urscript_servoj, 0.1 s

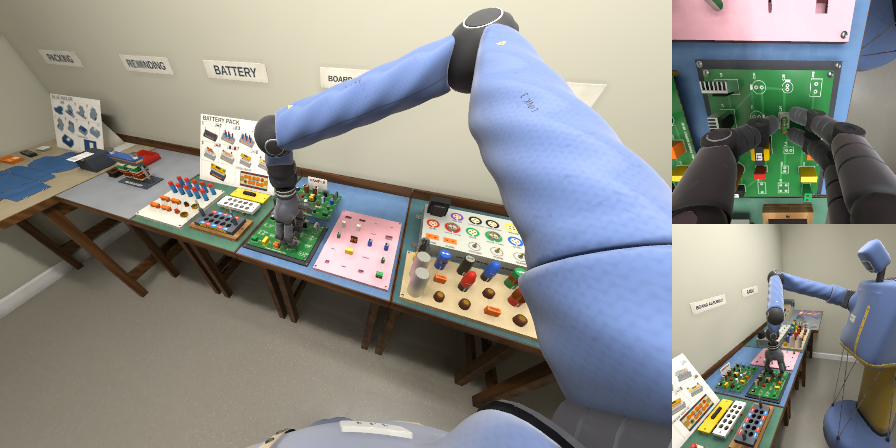R joints 109 13 -113 106 -67 13 31, 687 64 861, -1 0 -100, -87 50 1, 11, tips 0 -18 177, 15 16 178, -15 16 178. Torso joints 603. Base. Head -7 43. Camera 139 -13 1423, 72 -9 -69, -12 -99 0
servoj([1.8993, 0.2266, -1.9773, 1.8417, -1.1742, 0.2299, 0.5440])
rq_move(237)
set_thumb([0.000, -0.018, 0.177])
set_index([0.015, 0.016, 0.178])
set_middle([-0.015, 0.016, 0.178])
set_torso([0.603])
set_base([0.000, 0.000, 0.0000])
set_head([-0.1246, 0.7496])

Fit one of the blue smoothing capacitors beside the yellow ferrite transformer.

rq_move(224)
set_thumb([0.000, -0.021, 0.177])
set_index([0.015, 0.019, 0.178])
set_middle([-0.015, 0.019, 0.178])
set_base([0.000, 0.000, 0.0001])
set_head([-0.1227, 0.7497])
